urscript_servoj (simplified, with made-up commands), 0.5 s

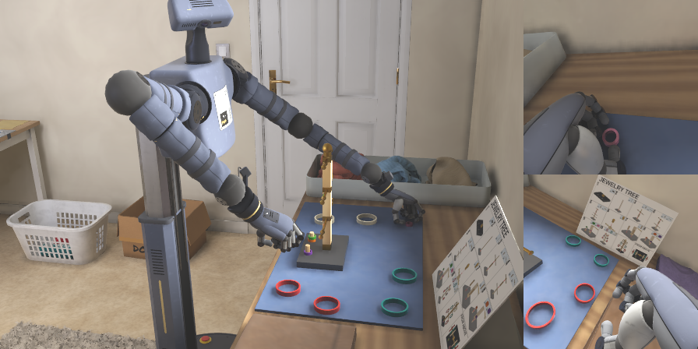R joints -2 113 -43 125 145 1 -32, 370 -375 220, -3 30 -96, 100 10 0, 22, tips 17 21 106, 16 73 108, 6 44 74, -10 40 66, -21 39 59. L joints 45 30 -68 51 32 -23 79, 688 249 13, 21 -42 -88, -89 -45 0, 20, tips 17 -22 106, 17 -71 107, 6 -44 75, -10 -40 66, -21 -39 60. Torso joints 818. Base. Camera 655 -1616 892, -24 91 -35, 97 24 -4
right: servoj([-0.0411, 1.9786, -0.7556, 2.1821, 2.5335, 0.0151, -0.5558])
right: rq_move(195)
right: set_thumb([0.017, 0.021, 0.106])
right: set_index([0.016, 0.073, 0.108])
right: set_middle([0.006, 0.044, 0.074])
right: set_ring([-0.010, 0.040, 0.066])
right: set_little([-0.021, 0.039, 0.059])
left: servoj([0.7847, 0.5261, -1.1837, 0.8988, 0.5657, -0.4036, 1.3790])
left: rq_move(201)
left: set_thumb([0.017, -0.022, 0.106])
left: set_index([0.017, -0.071, 0.107])
left: set_middle([0.006, -0.044, 0.075])
left: set_ring([-0.010, -0.040, 0.066])
left: set_little([-0.021, -0.039, 0.060])
set_torso([0.818])
set_base([0.000, 0.000, 0.0000])

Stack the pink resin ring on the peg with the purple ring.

right: servoj([-0.0454, 1.9782, -0.7513, 2.1809, 2.5341, 0.0149, -0.5555])
right: rq_move(196)
right: set_index([0.016, 0.072, 0.108])
left: servoj([0.7784, 0.5077, -1.1827, 0.8612, 0.5631, -0.3794, 1.3733])
left: rq_move(216)
left: set_thumb([0.017, -0.027, 0.106])
left: set_index([0.017, -0.067, 0.107])
left: set_ring([-0.011, -0.040, 0.066])
set_base([0.000, 0.000, -0.0002])
